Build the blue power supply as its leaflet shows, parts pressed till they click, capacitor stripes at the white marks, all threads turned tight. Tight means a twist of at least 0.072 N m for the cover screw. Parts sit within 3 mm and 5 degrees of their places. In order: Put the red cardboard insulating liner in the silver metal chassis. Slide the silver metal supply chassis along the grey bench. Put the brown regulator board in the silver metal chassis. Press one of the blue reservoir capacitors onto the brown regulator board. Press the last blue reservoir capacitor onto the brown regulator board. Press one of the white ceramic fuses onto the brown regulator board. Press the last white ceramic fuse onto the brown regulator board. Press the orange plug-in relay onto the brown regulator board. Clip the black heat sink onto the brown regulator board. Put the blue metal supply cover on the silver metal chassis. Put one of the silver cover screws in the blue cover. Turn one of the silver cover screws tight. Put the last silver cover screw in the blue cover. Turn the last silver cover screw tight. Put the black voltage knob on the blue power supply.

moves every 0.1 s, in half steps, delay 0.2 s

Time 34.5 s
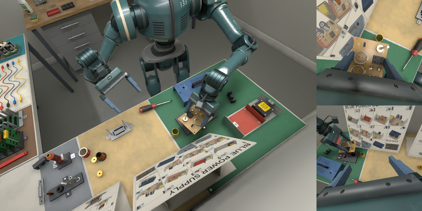C559 R462623331560564453439500421110e398646393 L526659326470592476437500577084e589622396

hold
hold
hold
hold
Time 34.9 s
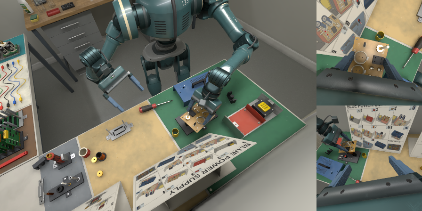C559 R463623333561564453439500421110e401646394 L528659327470592476436500577084e591622398

hold
L518478502500502500500
L542462502500504500500
L572474502500506500500
L592502504500508500500
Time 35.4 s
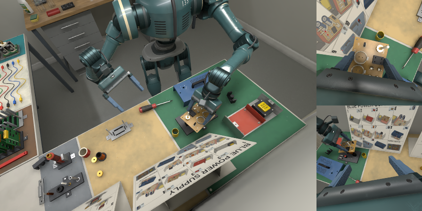C559 R463623332561564453439500421110e400646394 L529658327470592476436500577084e592621398

L604516504502510500500
L608518504502510500500
L606516504500510500500
L604516504500508500500
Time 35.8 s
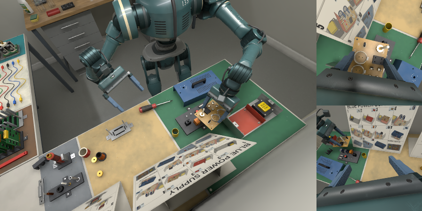C559 R464623332561564453439500421110e401646394 L547656328469592478441500581084e602619404

L604516504500508500500
L606516504502510500500
L606516504502510500500
L598518502500508500500
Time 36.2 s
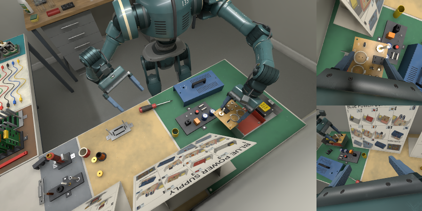C559 R464623332561564453439500421110e401646394 L566659329468592480446499584084e610619411

L568530502500506500500
L538540502
L512530500
hold
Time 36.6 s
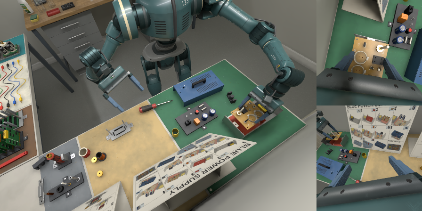C559 R464623332561564453439500421110e401646394 L587663329466592483451498587084e613619414

L500500500
hold
L500502500
L496506500498500500500
L492514502496502500500
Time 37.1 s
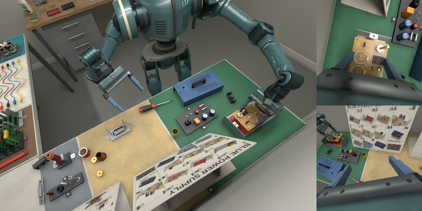C559 R464623332561564453439500421110e401646394 L590668330466593483452498588084e612620414

L496526502
L498536500
L500540498
L500538498
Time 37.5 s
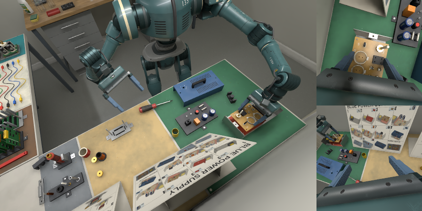C559 R464623332561564453439500421110e401646394 L589670330466592482453500588084e613622415

L502524502
L500508500
hold
hold
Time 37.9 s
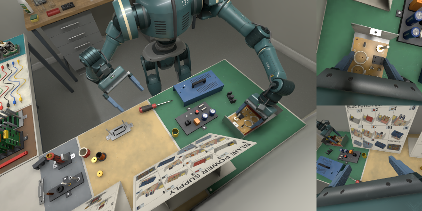C559 R464623332561564453439500421110e401646394 L589678330466592482453499588084e611624415

hold
hold
L498498500
hold
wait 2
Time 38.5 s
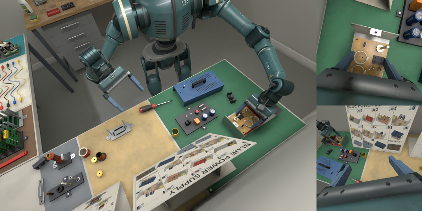C559 R464623332561564453439500421110e401646394 L589678330466592482453500588084e611624415

hold
L500504502500498500500
L500506502
L502508502
L500508500
L500510500
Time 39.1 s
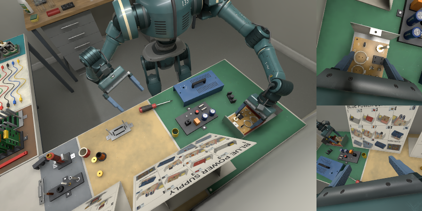C559 R464623332561564453439500421110e401646394 L589679330466592482452500588084e611625415

L500510500
L500510500
L500506500
hold
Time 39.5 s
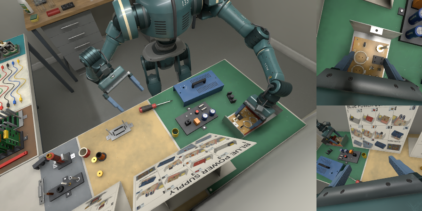C559 R464623332561564453439500421110e401646394 L589681330466592482452500588084e611625415

hold
L500506500
L500510500
L500514500
L500518500
L500524500
L500528500
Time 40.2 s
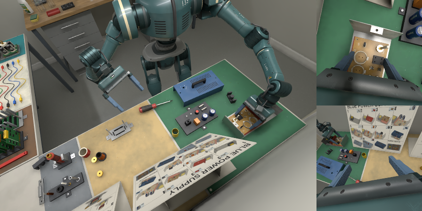C559 R463623333561564453439500421110e401646394 L589681330466592482452500588084e611625415

L500532500
L500536500
L500540500
L500544500
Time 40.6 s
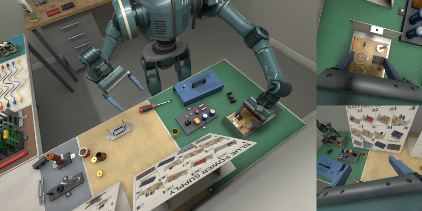C559 R463623333561564453439500421110e401646394 L589682330465592481452500588084e610626415

L500548500
L500554500
L500558500
R504504492 L502506494502500500500
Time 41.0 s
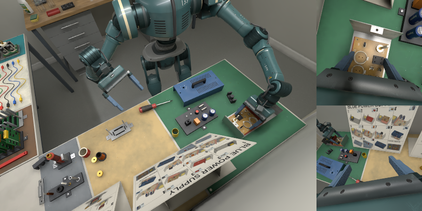C559 R463623333561564453439500421110e401646394 L589682330465592481452500588084e610626414

hold
hold
hold
hold
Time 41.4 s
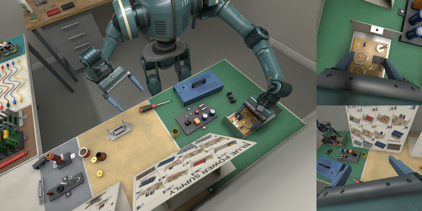C559 R464623332561564453439500421110e401647394 L589682329464591481451499587084e611626415

hold
L500502498500500500500
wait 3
L500500500
hold
hold
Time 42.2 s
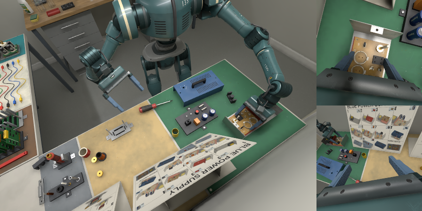C559 R464623333561564453439500421110e401646394 L589682329464591481451499587084e610626415

hold
L500500500500500500510
hold
hold
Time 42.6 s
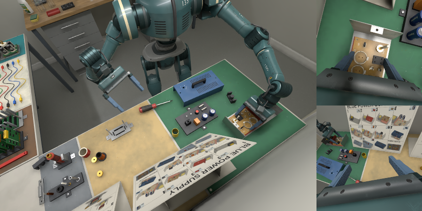C559 R464623332561564453439500421110e401646394 L589682329464591481451499587084e611626415

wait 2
L500490500500502500500
L500476500
L500476500500502500500
L502488500
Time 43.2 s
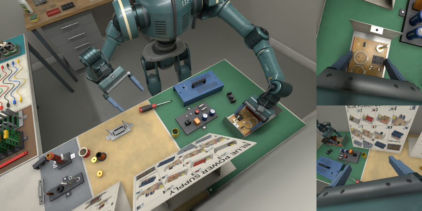C559 R464623332561564453439500421110e401646394 L589681329464591481451499587094e611626415

L502498500
hold
L500500500500500500460
L498468500500500500460
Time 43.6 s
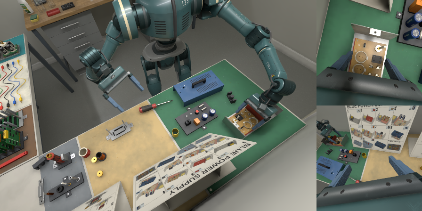C559 R464623332561564453439500421110e401646394 L590678329464591481452499588094e611624415

L496422502500500500460
L484410504500496500460
L462432508500488500468
L434474510502480500500
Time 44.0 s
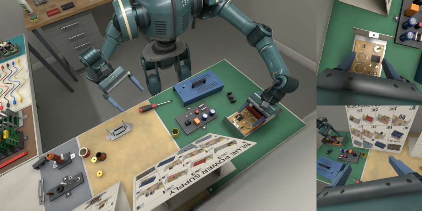C559 R464623332561564453439500421110e401646394 L589673329464591481452499588077e613621415

L412504514502472500500
L396524518502466498500
L392530518500464498500
L390530516500466500500
